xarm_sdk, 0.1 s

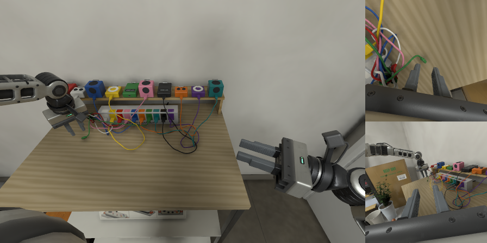R 383 4 209, -1 100 0, 100 1 0, 29. L 337 580 74, 6 20 -98, -94 33 1, 26. Base. Head 25 42. Camera 116 35 505, 67 31 -67, 42 -91 0
right.set_servo_cartesian([382.7, 3.9, 209.5, 71.5, -89.9, -161.1])
right.set_gripper_position(223)
left.set_servo_cartesian([337.4, 579.8, 73.8, 179.6, 11.9, -109.5])
left.set_gripper_position(200)
base.move(0.0, 0.0, 0.0)
head.move(24.9, 42.1)

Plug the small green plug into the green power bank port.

right.set_servo_cartesian([382.8, 6.1, 209.5, 65.7, -89.9, -155.3])
left.set_servo_cartesian([340.0, 578.8, 73.8, 179.6, 11.9, -109.5])
base.move(0.0, 0.0, 0.4)
